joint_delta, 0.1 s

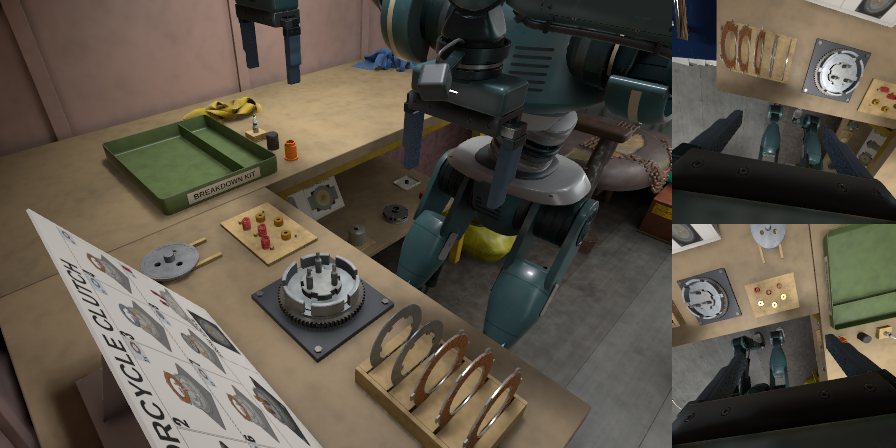R joints -21 135 34 113 -49 79 -139, 382 -256 302, 0 0 -100, 0 -100 0, 110. L joints 110 39 -91 111 -72 95 -107, 397 128 261, 0 0 -100, 0 -100 0, 110. Torso joints 394. Base. Camera 792 375 515, -53 -61 -58, -75 66 -1

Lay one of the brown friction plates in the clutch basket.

R503500501503500500503500 L501503501504500500501500 B510491504
